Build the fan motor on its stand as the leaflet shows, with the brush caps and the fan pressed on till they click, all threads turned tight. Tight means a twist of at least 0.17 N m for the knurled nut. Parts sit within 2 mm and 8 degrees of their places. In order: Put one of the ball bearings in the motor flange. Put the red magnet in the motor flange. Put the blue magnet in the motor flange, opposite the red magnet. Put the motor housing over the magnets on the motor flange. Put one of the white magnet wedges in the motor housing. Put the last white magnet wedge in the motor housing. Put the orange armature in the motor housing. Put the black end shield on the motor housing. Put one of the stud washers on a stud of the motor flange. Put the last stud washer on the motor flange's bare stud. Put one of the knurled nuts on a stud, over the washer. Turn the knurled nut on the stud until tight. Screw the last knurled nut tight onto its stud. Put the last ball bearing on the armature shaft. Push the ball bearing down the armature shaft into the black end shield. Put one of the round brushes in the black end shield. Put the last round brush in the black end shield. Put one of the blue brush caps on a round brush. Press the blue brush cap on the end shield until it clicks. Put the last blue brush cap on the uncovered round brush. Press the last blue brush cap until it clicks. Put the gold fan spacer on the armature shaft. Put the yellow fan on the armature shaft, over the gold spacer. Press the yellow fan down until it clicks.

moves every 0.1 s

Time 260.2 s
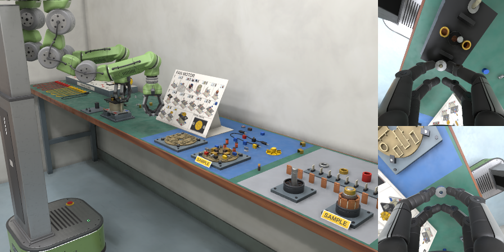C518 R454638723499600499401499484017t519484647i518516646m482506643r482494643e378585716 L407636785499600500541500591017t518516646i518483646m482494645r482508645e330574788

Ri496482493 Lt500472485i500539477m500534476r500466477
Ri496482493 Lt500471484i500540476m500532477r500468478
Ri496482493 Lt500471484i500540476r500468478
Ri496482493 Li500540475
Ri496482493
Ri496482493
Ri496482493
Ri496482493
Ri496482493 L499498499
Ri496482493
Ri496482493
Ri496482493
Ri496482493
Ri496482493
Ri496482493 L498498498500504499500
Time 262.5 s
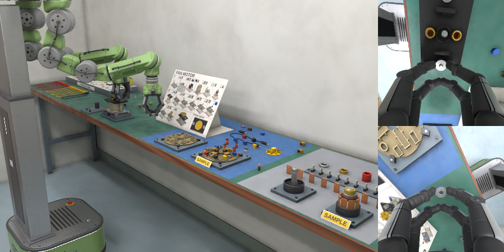C518 R454638723499600499401499484017t519484647i518516646m482506643r482494643e378585716 L406636783500600501574500567014t520515646i518484646m482496643r482505643e329576787

Ri496482493 L499498499
Ri496482493
Ri496482493 L498498499500504500500
Ri496482493 L497498499500510500500
Ri496482493 L496498498500517500500i501540476
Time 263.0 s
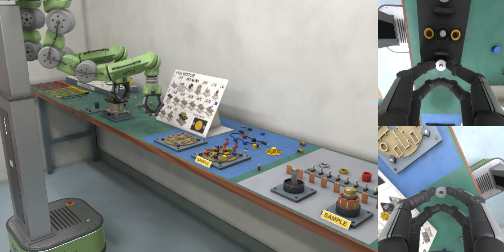C518 R454638723499600499401499484017t519484647i518516646m482506643r482494643e378585716 L406636783500600500578500562014t520515646i518484646m482496643r482505643e329576787

Ri496482493 L495498498500524500500i501540476
Ri496482493 L495498498500525500500i501540476
Ri496482493 L495498498500520500500i502540475
Ri496482493 L496498499500513500500t498471484i502540475
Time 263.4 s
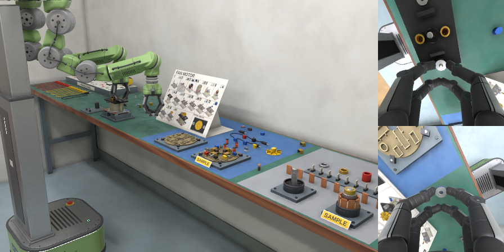C518 R454638723499600499401499484017t519484647i518516646m482506643r482494643e378585716 L404636782500600500594500535015t520515646i518484646m482496643r482505643e327578787

Ri496482493 Li502540475
Ri496482493 Li502540475
Ri496482493 Li502540475
Ri496482493 Li502540475
Ri496482493 L498498499500503500500i502540475
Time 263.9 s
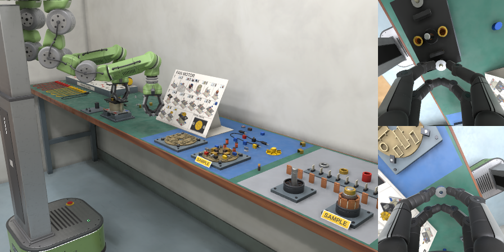C518 R454638723499600499401499484017t519484647i518516646m482506643r482494643e378585716 L404636782500600500595500530015t520515646i518484646m482496643r482505643e327578787

Ri496482493 L498498499500506500500i503540475
Ri496482493 L497498499500508500500i503540475
Ri496482493 L497498499500509500500i503540475
Ri496482493 L498498497500507500500i503539476
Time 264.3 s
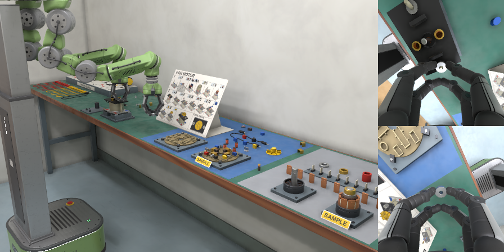C518 R454638723499600499401499484017t519484647i518516646m482506643r482494643e378585716 L403636783500600500598500521013t519515646i518485645m482496643r482505643e327578787

Ri496482493 Li503538476
Ri496482493 Li503538476
Ri496482493 Li503538476
Ri496482493 L499499499500500500500i503538476
Ri496482493 Li503538476
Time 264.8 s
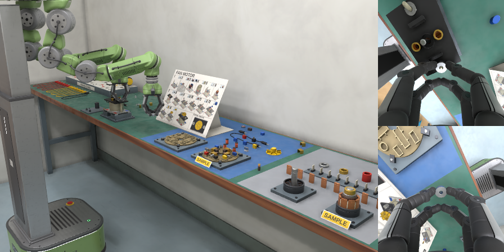C518 R454638723499600499401499484017t519484647i518516646m482506643r482494643e378585716 L403636783499600501598500518012t519514646i518486645m482496643r482505643e327579787

Ri496482493 Li503538477
Ri496482493 Li503538476
Ri496482493 Li503538476
Ri496482493 L499499500i503538476
Ri496482493 Lr500469478
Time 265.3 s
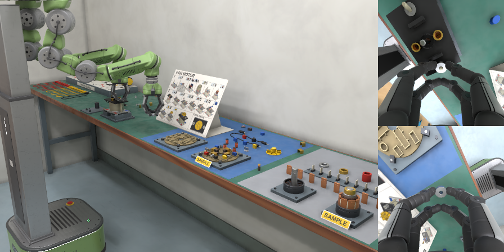C518 R454638723499600499401499484017t519484647i518516646m482506643r482494643e378585716 L403636783499600501598501518012t519514646i518486645m482496643r482505643e327579787

Ri496482493 Lm500530478r500470478
Ri496482493 Lm500529478r500471478
Rm500495498r500505498
Lm500528479r500472479
Lm500527479r500473479
Lm500526479r500474479
Lt499478489i500530484m500519486r500481486
L499499497t500492497i500511496m500502497r500497497
L499498495t500501500i500500501m500493502r500507502
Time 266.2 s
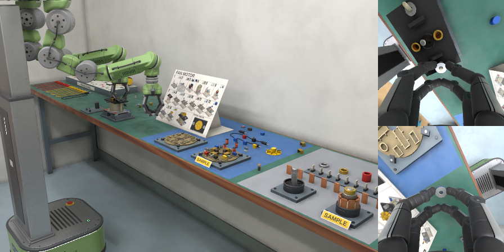C518 R454638723499600499401499484017t519484647i518516646m482506643r482493643e378585716 L403636783499600501598501519013t519515646i518485646m482496641r482507641e327578787

Ri496482493r500506498 L499498495t500501500i500499500m500492502r500508502
Ri496482493 L499498496499500499500t500501499i500499499m500493501
Ri496482493 Lt500501499i500499499m500496501
Ri496482493m500494497 Lt500501499i500499499
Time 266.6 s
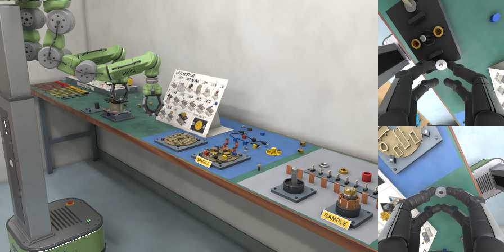C518 R454638723499600499401499484017t519484647i518516646m482506643r482494643e378585716 L404635782500600500598500519021t519519646i518481646m482488642r482514643e327578787

Ri496482493 Lm500500501r500500501
Ri496482493 Lm500501500r500499500
Ri496482493 Lt499501501i500499501m500491504r500508504
Ri496482493 Lt500496499i500506499m500499501r500501501
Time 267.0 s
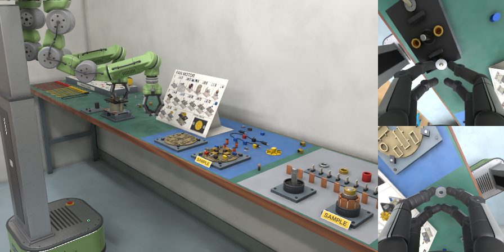C518 R454638722499600499401499484017t519484647i518516646m482506643r482494643e378585716 L404635782500600500598500518022t519519646i518481646m482488643r482514643e327578787

Ri496482493 Lt500489497i500516495m500509497r500491497
Ri496482493 Lt500501500i500499500m500496501r500503501
Ri496482493 L499499500500498500500t500504501i500495501m500491502r500508502
Ri496482493 L501499501500488500500t500505501m500489503
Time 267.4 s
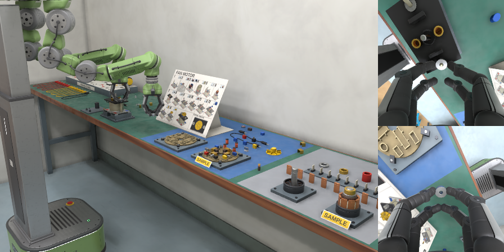C518 R454638723499600499401499484017t519484647i518516646m482506643r482494643e378585716 L404635782500600500598500519021t519519646i518482646m482486645r482515645e327578787

Ri496482493 L503500502500475500500r500504501
Ri496482493 L505500503500459500500t500501500i500499500m500499501
Ri496482493 L506499505500448500500t500499500
Ri496482493 L504498505500453500500
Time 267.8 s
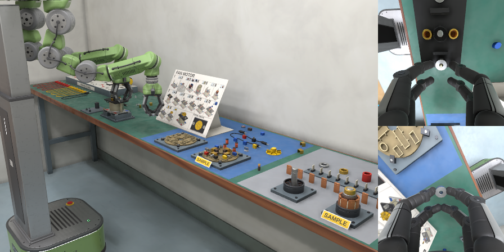C518 R454638723499600499401499484017t519484647i518516646m482506643r482494643e378585716 L406635783499600500574500567027t519522647i518478647m482478647r482522646e329575787

Ri496482493 L502499504501465500500t500497500i500503500m500503500r500498500
Ri496482493 L501499502501481499500t500494500i500505500m500506500r500495500
Ri496482493 L499499501500493499500
Ri496482493 L498500500t500494500i500505500m500506500r500495500
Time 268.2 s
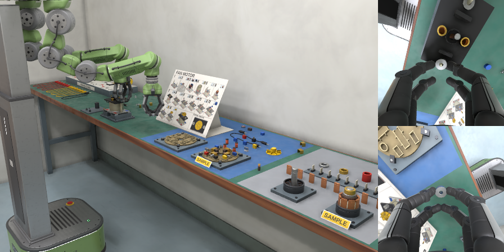C518 R454638723499600499401499484017t519484647i518516646m482506643r482494643e378585716 L407635784500600501548500588020t519518647i518481647m482483647r482518646e330574788

Ri496482493 Lt500499499i500500499m500506500r500495500
Ri496482493 Lt500500499m500506500r500495500
Ri496482493 Lr500495500
Ri496482493 Lt500491497i500511497m500511495r500490496
